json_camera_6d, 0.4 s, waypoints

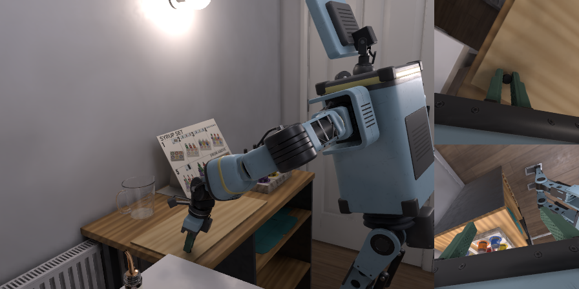R 588 -117 1767, -13 99 8, 68 15 -71, 110. L -87 312 1100, -27 90 35, 30 -27 92, 15. Base. Camera 1470, -5 -96 -26
{"right": {"position": [0.588, -0.117, 1.767], "rotation": [0.717, 0.037, 0.696, 0.684, 0.151, -0.714], "gripper": 0.110}, "left": {"position": [-0.087, 0.312, 1.100], "rotation": [-0.916, -0.349, 0.196, 0.298, -0.267, 0.916], "gripper": 0.015}, "base": [0.000, 0.000, 0.000]}

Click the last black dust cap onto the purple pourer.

{"right": {"position": [0.588, -0.117, 1.767], "rotation": [0.717, 0.037, 0.696, 0.684, 0.152, -0.714], "gripper": 0.110}, "left": {"position": [-0.081, 0.295, 1.108], "rotation": [-0.915, -0.350, 0.200, 0.302, -0.267, 0.915], "gripper": 0.000}, "base": [0.000, 0.000, 0.000]}
